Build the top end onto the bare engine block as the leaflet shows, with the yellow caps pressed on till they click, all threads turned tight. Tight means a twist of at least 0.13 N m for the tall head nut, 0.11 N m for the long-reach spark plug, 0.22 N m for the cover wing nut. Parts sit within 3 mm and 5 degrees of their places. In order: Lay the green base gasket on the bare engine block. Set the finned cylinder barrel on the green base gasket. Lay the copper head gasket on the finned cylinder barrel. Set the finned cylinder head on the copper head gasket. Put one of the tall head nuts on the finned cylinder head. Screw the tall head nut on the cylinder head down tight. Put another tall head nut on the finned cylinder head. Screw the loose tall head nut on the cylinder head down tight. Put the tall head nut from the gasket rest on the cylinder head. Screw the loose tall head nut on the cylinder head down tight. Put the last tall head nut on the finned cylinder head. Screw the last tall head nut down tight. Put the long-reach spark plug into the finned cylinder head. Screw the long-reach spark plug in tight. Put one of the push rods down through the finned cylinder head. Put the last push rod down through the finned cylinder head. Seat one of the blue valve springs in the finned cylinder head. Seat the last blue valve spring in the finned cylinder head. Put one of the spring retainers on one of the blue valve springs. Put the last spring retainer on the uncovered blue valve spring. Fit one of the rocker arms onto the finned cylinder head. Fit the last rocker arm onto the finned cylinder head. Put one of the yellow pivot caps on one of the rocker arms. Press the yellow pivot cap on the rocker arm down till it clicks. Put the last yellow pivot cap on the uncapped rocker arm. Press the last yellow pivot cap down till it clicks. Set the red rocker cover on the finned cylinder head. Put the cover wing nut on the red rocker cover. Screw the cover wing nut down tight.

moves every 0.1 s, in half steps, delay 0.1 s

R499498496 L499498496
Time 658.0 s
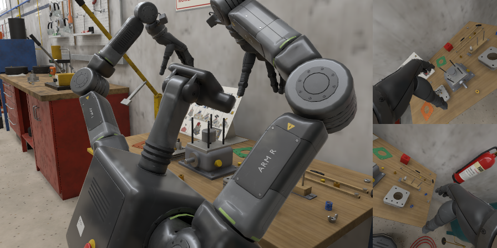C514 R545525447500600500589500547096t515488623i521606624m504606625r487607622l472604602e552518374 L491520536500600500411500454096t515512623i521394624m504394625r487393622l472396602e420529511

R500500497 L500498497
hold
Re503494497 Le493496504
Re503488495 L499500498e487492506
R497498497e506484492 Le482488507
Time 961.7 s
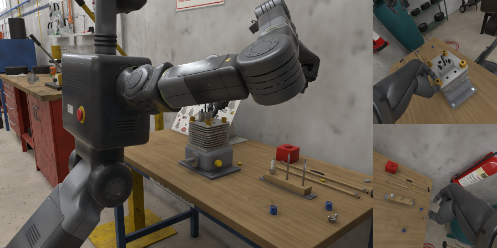C514 R576528471500600500593500538014t514527624i515568625m507543574r490540566l478539559e534508390 L525565562477597488459501591003t514466624i516440625m506456564r490459557l478459552e456540599

Lt504487495i502514495l500499499
Lt503490497i502511497
L493496500t501497499i501504499
L493494500502494501500t500501500i500499500m500501501r500501500l500501501
L492496501502456501500t500502500i500499500e460502527
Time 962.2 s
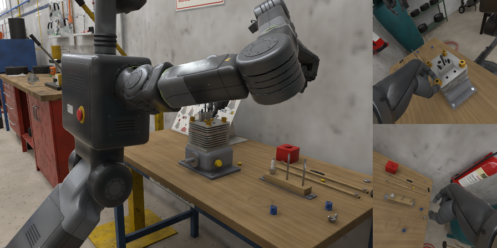C514 R575528471500600500593500538014t514527624i515568625m507543574r490540566l478539559e534508390 L525565562477597488460502592004t514466624i515438625m506455563r490459557l478458551e456540599

L489498504502416501500t501502500i500498500
L488498506502392501500t501501500i500497500
L490498503500388500500t501502500i500497500
L493498502500392500500
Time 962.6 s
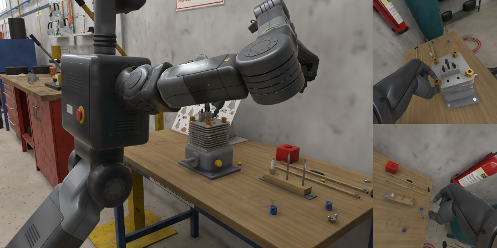C514 R575528471500600500593500538014t514527624i515568625m507543574r490540566l478539559e535508390 L524564562484597480422500563007t514469624i516436625m506456564r490459557l478459552e443541606

L493500500500396500500t501500500i499500500m500500508r500500507l501501506e456508515
L494498498500394500500t501497500i500503500m500500511r500500509l501502508e488536496
L494498498498394499500m500500509
L497496500500422497500i500504500
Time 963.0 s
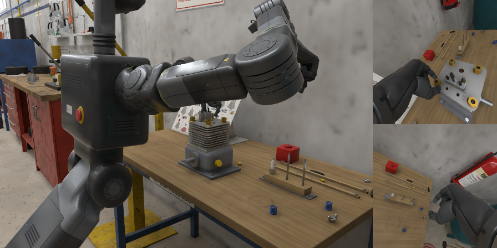C514 R575528471500600499593500538014t514527624i515568625m507543574r490540566l478539559e535508390 L524564562501597475400500494008t514469624i515435625m506457570r490460563l479461557e434544610

L496500502t501500500i499500500
L499502504502526501500t501495499i500504499m500500499l500500499
L502502504500574503500t502489497i502510497m500500497r500500497l501500497
L502500504499598502500t502483495i503516495
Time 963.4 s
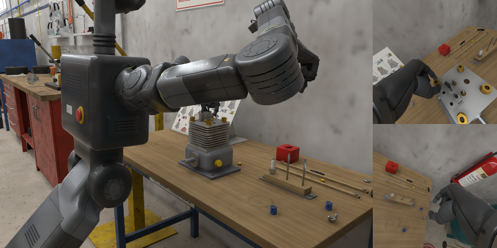C514 R575528470500600500593500538014t514527624i515568625m507543574r490540566l478539559e535508390 L524565561509597476405501468006t515468624i515437625m506457574r490460566l479461560e435546609

L503498502500606500500t500484495m500500497r500500497l501499497
L504498501498608499500i502515495m500500497r500500497l501500497
L504498498498610499500m500500497
L504498498498608499500m500500497r500500497l500500498
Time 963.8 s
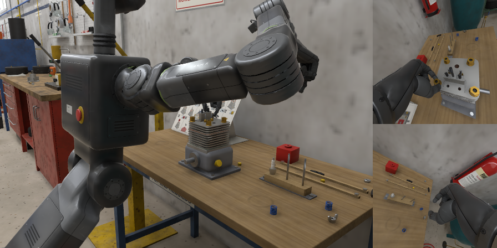C514 R575528471500600500593500538014t514527624i515568625m507543574r490540566l478539559e535508390 L524565562490597477407499536003t516466624i516439625m506457570r490460562l479461556e438545608

L502498497498608499500m500500497r500500497l500500498
L501498498500608500500e595466446
L500498497500606500500m500500497r499499498l500499498
L498498499500574500500
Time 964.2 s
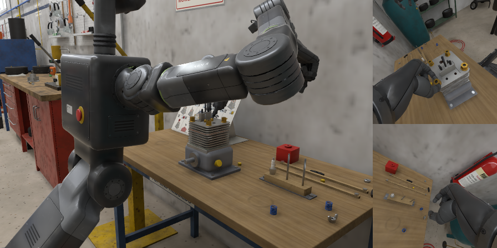C514 R575528471500600499593500538014t514527624i515568625m507543574r490540566l478539559e535508390 L524565561477597488457500590003t516466624i516439625m506456567r491460559l479461553e456542599

L497498500498534499500
Lm500499498r500499499l500499499
L496498502501500498500
hold
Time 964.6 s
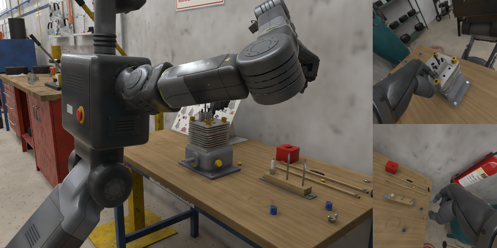C514 R575528471500600500593500538014t514527624i515568625m507543574r490540566l478539559e535508390 L525565561474597496489501599003t516465624i515439625m507456564r490459557l479460552e464538593

Lt501486495r500499499l500499499
Lt501492497i502510497l500499500
L497496500t500499500i500502500r500500501l500500501
L498496503500484500500t500501500i500499500r500501501l500501501
L496496505500446500500t500501500i500499500
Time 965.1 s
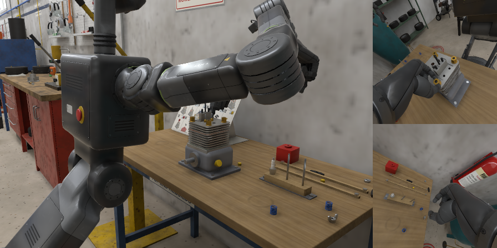C514 R575528471500600500593500538014t514527624i515568625m507543574r490540566l478539559e535508390 L525565561475597497489501599004t515466624i516438625m507455563r490458556l478458551e464538593

L495498506500412500500t500502500i500498500e420524557
L494496505500398500500t500503500i500498500
L492498504500392500500i500497499
L492498501500392497500
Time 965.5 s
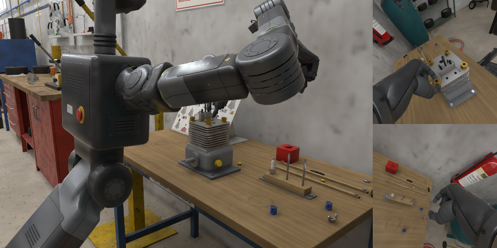C514 R575528471500600500593500538014t514527624i515568625m507543574r490540566l478539559e535508390 L524564562479597485442500581008t515468624i515434626m507455563r490459557l478459552e451542602

L493498500500394497500t500502500m500500501
L493496500498398499500t500502500i500500501m500501505r500501503l500500502
L493498500497400500500t500503500m500500506r500501506l501501503
L493498500500400500500m500500506
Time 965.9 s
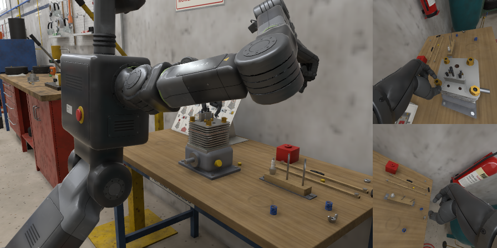C514 R575528471500600500593500538014t514527624i515568625m507543574r490540566l478539559e535508390 L524564562495597476402500521012t515471624i515433625m507456565r490459558l478459552e435543609

L494498498500398500500t500497501i500503500m500500507r500500506l501501506
L497496498500396500500i500506500
L497498498498402499500t500495500i500506500
L497498500501440498500i500504499
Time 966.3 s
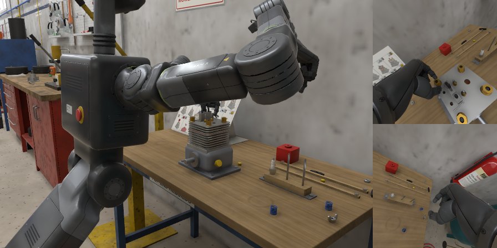C514 R575528471500600500593500538014t514527624i515568625m507543574r490540566l478539559e535508390 L524564562512597478412500452009t515470625i516435626m507456573r490460565l479461558e437542609

L497502500500486500500t500490497i501509497m500500499r500500498l500500499
L499502504500546503500t500498500i500502500m499500500r499500500l500501500
L501502506500590503500t501496499i501505499e441494526
L501500506500606500500t501491497i502511497m500500498r500500498l500500499e442472527
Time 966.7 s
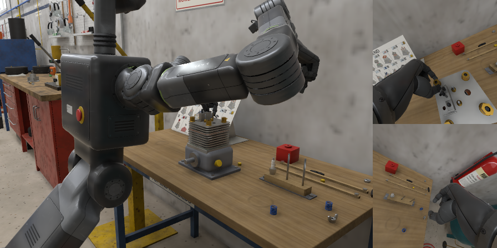C514 R575528470500600500593500538014t514527624i515568625m507543574r490540566l478539559e535508390 L524564561516597480420500440005t515467624i515439625m506456574r490460565l479461559e440543607

L502500504498602499500t499486496i502515495m500500497l501500497e464454521
L503498502498598499500t499490497i502512496r500500497l501499497
L503498502498594499500t498492498i501510497m500500497r500500497l501499497
L502498501498598499500t498493498i501509497m500500497r500500497
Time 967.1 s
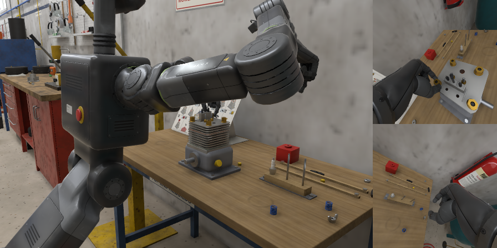C514 R575528471500600500593500538014t514527624i515568625m507543574r490540566l478539559e535508390 L524565562496597475401500515004t516467624i516439626m506456571r490460563l479461556e434537611

L503498500500604500500t498495499i501507498m500500497r500500497l500500498
L503500500500612500500t498496499i501506498m500500497r500499497l500500498
L501498498499618502500t498497499i501506498m500500497r500499498l500499499
L500498497497614500500t498498499i501505499m500500499e607478437
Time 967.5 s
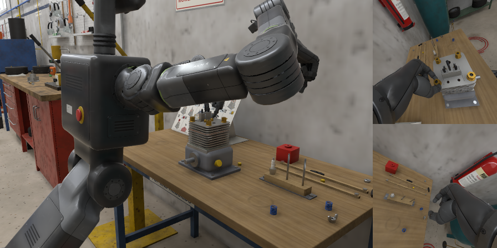C514 R575528471500600500593500538014t514527624i515568625m507543574r490540566l478539559e535508390 L524565562482597482429500570005t516467624i515439626m506456568r490460560l479460554e445538606

L500498497497576500500t498497499i501507498r500499501
Lt499494498i502510497r500499500
Lt499492498i501510497m500500498r500499499l500500499
L496498502501500498500t499491498i501511497m500500497r500499498l500499498
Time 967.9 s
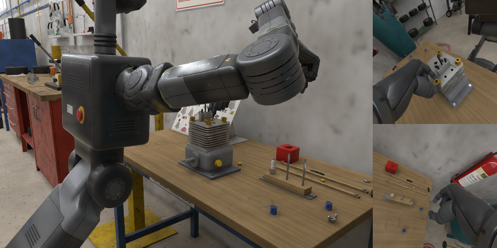C514 R575528470500600500593500538014t514527624i515568625m507543574r490540566l478539559e535508390 L525565561475597493475501597005t515468624i516439625m506456567r490459559l479459554e459535598

L496498502t500490497i502513496r500499498
Lt500491497i502512496m500499498r499499498
Lt501494498i502510497l500500499
Lt500497499i500505498
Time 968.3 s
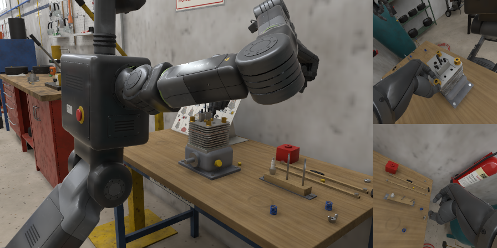C514 R575528471500600500593500538014t514527624i515568625m507543574r490540566l478539559e535508390 L525565561476597493476501597005t515466624i516439626m506455563r490457557l478458552e459535598

L496496502t500500501i499500500m500501501r501500501l500500501
L498496503500476500500t500501500i500499500l500500501
L496496505500436500500t500502500i500499500
L494498505500406500500t500502500i500498500
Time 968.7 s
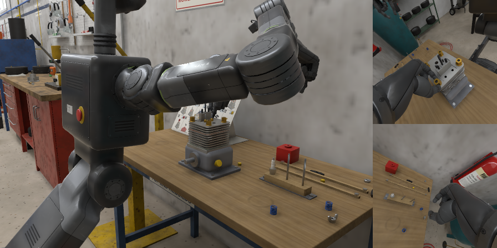C514 R575528471500600500593500538014t514527624i515568625m507543574r490540566l478539559e535508390 L525565562476597491465500594006t514468624i515437626m506456564r491457558l478458552e458536599

L492496504500394500500t500503500i500497500e402504554
L493496502500394500500t500504500i499497500m500501503r499501502l501501502
L494496501498398499500i500498499m500501505
L493498500498402499500t501503500m500500504r500503504l501503504
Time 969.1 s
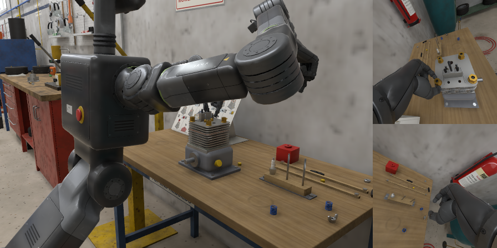C514 R575528471500600500593500538014t514527624i515568625m507543574r490540566l478539559e535508390 L524564562488597478412499548011t514471624i515433626m506457566r490458559l478459553e440537609

L492498497498404499500i500501500m500500502r500501503e463500512
L492498497498406499500i500501500m500500502l500501503e492530497
L494498498500400500500m500500502r500500502l500500502e520534487
L496498499500394500500t500497500i500503500m500500505r500500504l500499503
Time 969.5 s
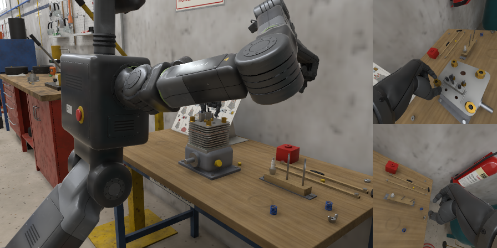C514 R575528471500600500593500538014t514527624i515568625m507543574r490540566l478539559e535508390 L524565561505597475402500482013t515473624i515433625m506457569r490459562l478461557e432538611

L496496499500392500500t500495500i500505500
L496498499500398500500
L498500499503432500500t500496500i501505500
L499502502502478501500t500496499i501505499
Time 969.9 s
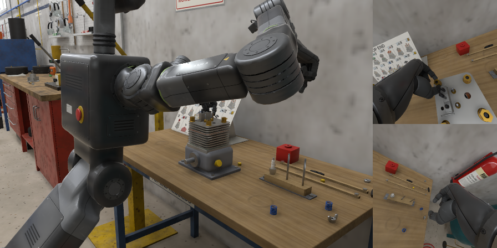C514 R575528470500600500593500538014t514527624i515568625m507543574r490540566l478539559e534508390 L524564561521596484439501421006t515469624i515438625m507457574r490459566l478461560e446540605

L499502504500534503500t501490497i502510497m500500498r500500497l501500498
L498502506500574503500t502484495i502515495m500500497e436494532
L498500506500596500500t501486495i502513495m500500497r500500497l501500497
L501500506500600500500t500485495i502514495m500500497r500500497
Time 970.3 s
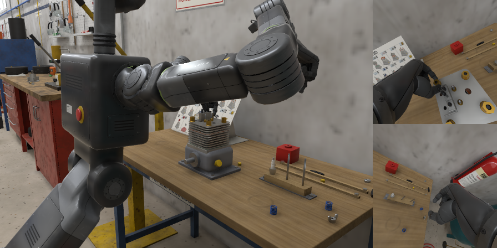C514 R575528471500600500593500538014t514527624i515568625m507543574r490540566l478539559e535508390 L524565561514597479418500443003t517467624i516440625m507457572r490459563l479461558e441540608

L502500504500604500500m500500497l501500498
L502500504498602499500m500500497r500500497l500500498
L503500502498600499500t498486495i502515494m500500497r500500497l500500498
L503498502498594499500
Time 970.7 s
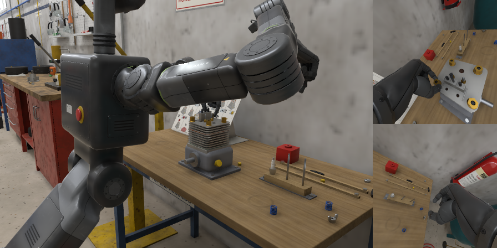C514 R575528470500600500593500538014t514527624i515568625m507543574r490540566l478539559e534508390 L524565561497597475401500511003t517467624i516440625m507457568r490460560l479460555e433540611

L500498503498562499500m500500497r500499497l500499498
L499498502498528499500
hold
L498498503m500499498r499499499l500499498
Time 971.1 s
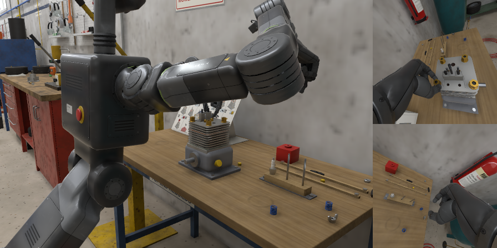C514 R575528471500600500593500538014t514527624i515568625m507543574r490540566l478539559e535508390 L524565561489597477411501545003t517467624i516440625m507457565r490459557l479460553e438541609

hold
Lt499493498i501508498m500500499l500500499
L498496503t500501500i500501500m500501501r501501500l500501501
L496496505500480500500i500499500
L495496504502442501500t500502500i500499500
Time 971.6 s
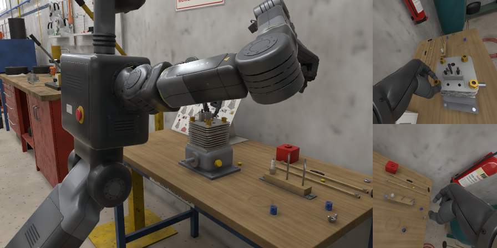C514 R575528471500600500593500538014t514527624i515568625m507543574r490540566l478539559e535508390 L524565561489597477410501544005t517468624i515439625m507456564r490459557l478459552e438541609

L492498501502410501500t500502500i500498500e470510510
L491498498500398500500t500502500i500498500e488524499
L494498498498392499500t500502500i500499499e512522491
L497496498498390499500i500500499
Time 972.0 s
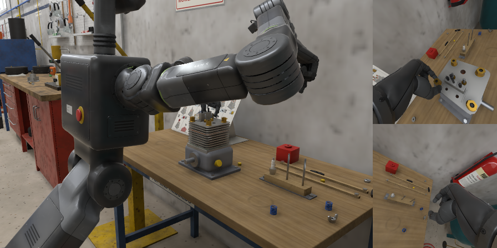C514 R575528471500600500593500538014t514527624i515568625m507543574r490540566l478539559e535508390 L524565562504597475401500485009t517470624i515435625m507457565r491459557l478460552e433543610

L495498496500400500500t500501500m500500501r500500501l501500501
L497498498501438498500t499502500i500499500m500500505r500501502l501501504
L497500500t499498501i500501501m499500510r499501509l501501507
Lt499497501
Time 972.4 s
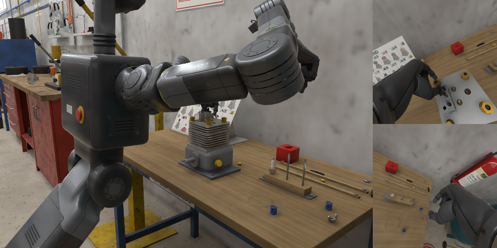C514 R575528470500600500593500538014t514527624i515568625m507543574r490540566l478539559e535508390 L524564561518597481424501435010t516471624i515435625m507457568r491460559l479460555e441544607

Lt499496500i500503500
Lt499500500i500505500m500499501
Li500505500
Li500504500
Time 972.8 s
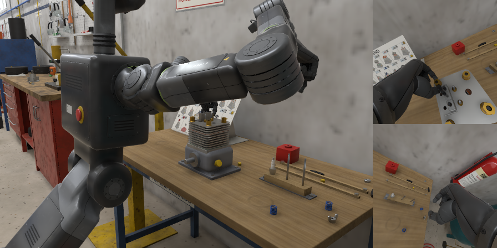C514 R575528471500600499593500538014t514527624i515568625m507543574r490540566l478539559e535508390 L524565562517597481424501435008t515470625i516438625m506457574r490460566l479461559e441544607

Lt500492498i501506498
Lt502477492i503519492m500500497r500499498l500500498
Lt505463483i507532483r500500497l500500497
Lt506455476i509539476m500500497r500500497
Lm500500497r500500497l501499497
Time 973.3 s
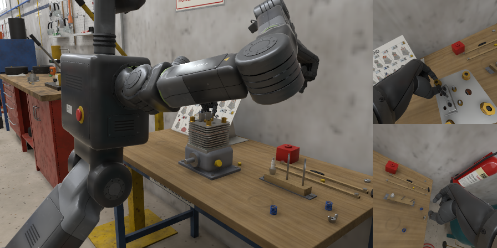C514 R575528471500600500593500538014t514527624i515568625m507543574r490540566l478539559e535508390 L524565562517597481424501435006t515470625i516441625m506456572r490460564l479461558e442544606

L499498502500500500500t506454475i509539475m500500497r500500497
Lm500500497r500500497l501499498
Lm500500497r500500497l500500498
Lm500500497l500500498
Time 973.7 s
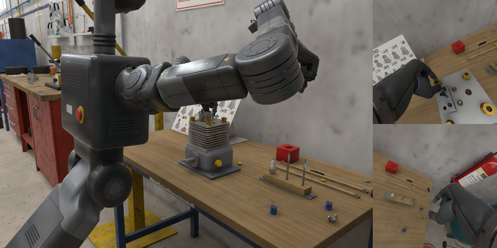C514 R575528471500600500593500538014t514527624i515568625m507543574r490540566l478539559e535508390 L524565562516597481424500435005t515469625i516442625m506456569r490460561l479460555e442544606

Lm500500497r500499497l500500498
hold
Lm500500497l500499498
hold
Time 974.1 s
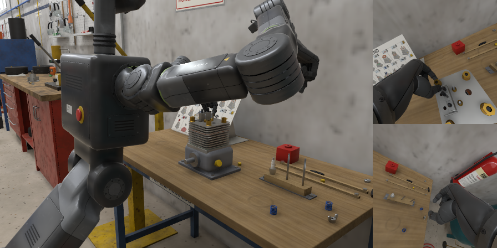C514 R575528471500600500593500538014t514527624i515568625m507543574r490540566l478539559e535508390 L524565562516597481424500434005t515469625i516442625m506456565r490459557l479460552e442544606

Lm500499498r500499499
hold
hold
L497498500501508498500r499498499
L499498502501518498500
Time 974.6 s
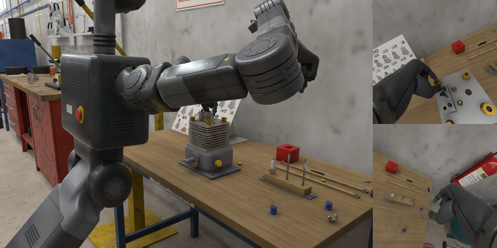C514 R575528471500600500593500538014t514527624i515568625m507543574r490540566l478539559e535508390 L524565562516597481424500435006t515469625i516442625m507455563r490458556l478459551e442544606

L499498502501526498500
L499498502500526497500
L499498502500526497500
L499498502501528498500
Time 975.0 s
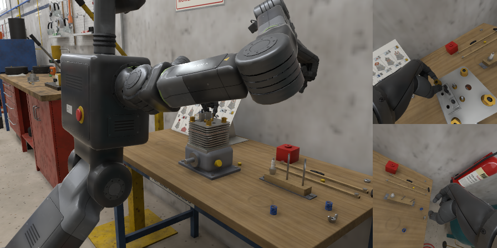C514 R575528471500600500593500538014t514527624i515568625m507543574r490540566l478539559e535508390 L524565562513597478415500448006t518470625i516442625m507455563r490457556l478459551e439544608

L499496502501528498500
L499496502501526498500
L499496502501526498500
L498496503501526498500t500454474i508538476
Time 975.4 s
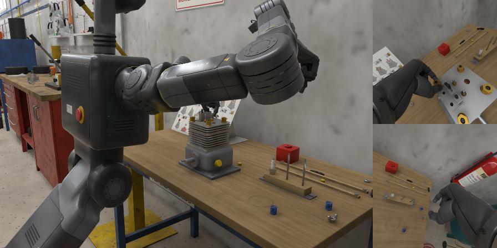C514 R575528471500600500593500538014t514527624i515568625m507543574r490540566l478539559e535508390 L524565561509597476406500465006t520470625i516442624m507455563r490457556l478459551e436544609

L498496503500526497500
L498496503500526497500
L498496503500526500500e494492505
L496496505500526500500t497455474
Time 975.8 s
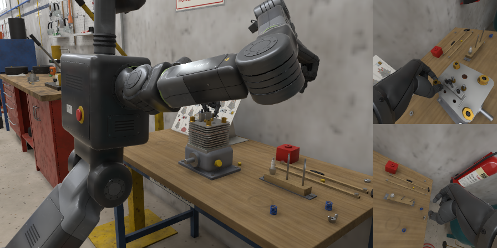C514 R575528470500600500593500538014t514527624i515568625m507543574r490540566l478539559e535508390 L524565561505597474402500482006t522469625i516442624m507455563r490457556l478459551e434544609

L498496506501526498500
L497494508501526498500
L497494508501520498500t500456475
Li508539476
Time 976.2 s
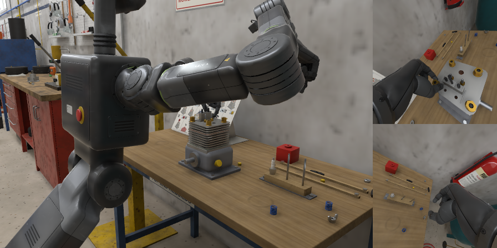C514 R575528470500600500593500538014t514527624i515568625m507543574r490540566l478539559e535508390 L524565561500597474400500500004t523468624i516442624m507455563r490457556l478459551e433544610

L497494510
Lt497457476
hold
hold
Li509539475
Li508539475
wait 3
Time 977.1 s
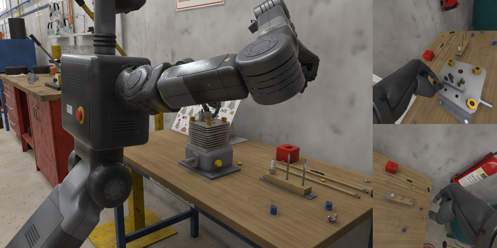C514 R575528470500600500593500538014t514527624i515568625m507543574r490540566l478539559e535508390 L524565561500597474400500503003t525467624i516442624m507455563r490457556l478459551e433544610

Lt496458476
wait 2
L497492508501506498500
L497490508501516498500
L498488509500522500500
L497488510502524501500t495460477
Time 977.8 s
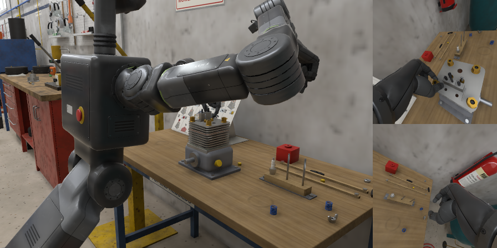C514 R575528471500600500593500538014t514527624i515568625m507543574r490540566l478539559e535508390 L524565561499597474400501508002t525465624i516442624m507455563r490457556l478459551e434544610

L491494508502524501500t496482488i508537476
L490498503500526500500t495483490
L489498502499526502500
L489498502500524503500t495483489
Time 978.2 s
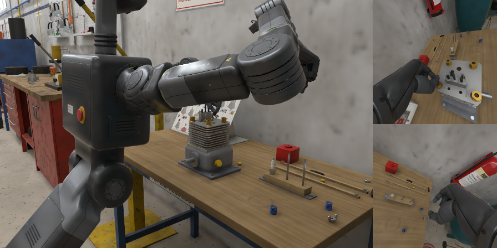C514 R575528471500600499593500538014t514527624i515568625m507543574r490540566l478539559e535508390 L525564562495597475403501525000t526443615i516445624m507455563r490457556l478459551e436544609

L490498503502524501500i508538476
L492500501502526501500t496483488i509538476
L490500500499526502500t495484489i508537477m500500499l500499500
L489500502499526502500t494491494i506531484m500499497r500499498l500499498
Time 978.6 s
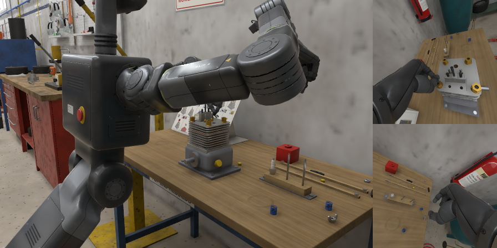C514 R575528471500600500593500538014t514527624i515568625m507543574r490540566l478539559e535508390 L525564562491597477409501541000t526442616i516444624m507455563r490457556l478459551e438544608

L490500500500526503500t493498498i504524489
L490500500500526503500t492505501i502517494m500499498r500499498l500499498
L487500500500522503500t492511504i501508498m500499498r500499498l500499498
Lt492506503i502513496m500500501r500499500l500499500
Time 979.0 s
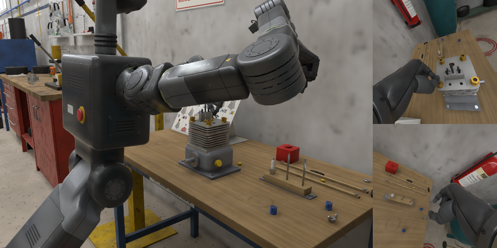C514 R575528471500600500593500538014t514527624i515568625m507543574r490540566l478539559e535508390 L526564562487597478417501556000t525445616i516444625m507454560r490456554l478457549e442544606

L487502500t495491495i506529485m500501503r500500502l501501502
L497498500500500500500t497479486i509541473r500501503l501502503
Lt497479487i510541472m500501502r500501502
Li509539474
